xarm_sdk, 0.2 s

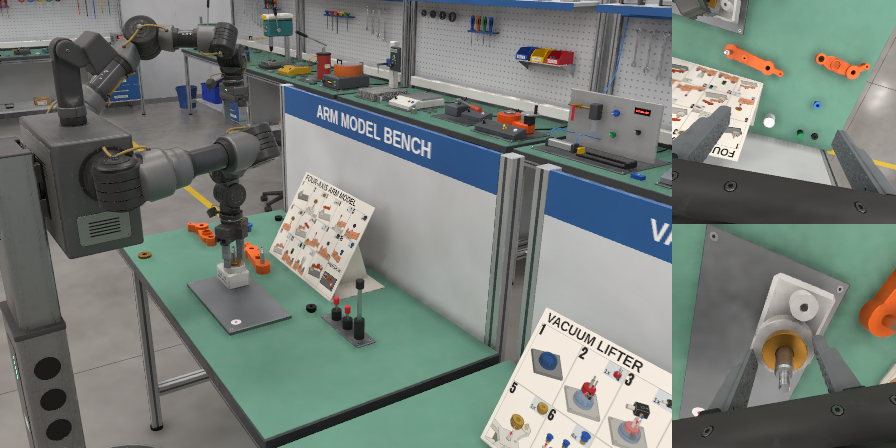R 454 28 93, 0 0 -100, 86 50 0, 58. L 597 266 447, 0 0 -100, 1 100 0, 106. Base. Camera -312 -1655 907, 52 77 -36, 83 -56 0
right.set_servo_cartesian([453.7, 27.7, 93.3, -180.0, 0.0, 120.3])
right.set_gripper_position(449)
left.set_servo_cartesian([596.7, 266.3, 446.9, 180.0, 0.0, 179.2])
left.set_gripper_position(821)
base.move(0.0, 0.0, 0.0)

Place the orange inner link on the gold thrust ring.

right.set_servo_cartesian([456.8, 20.5, 112.0, -180.0, 0.0, 118.5])
left.set_servo_cartesian([596.5, 259.2, 425.7, 180.0, 0.0, 173.0])
left.set_gripper_position(554)
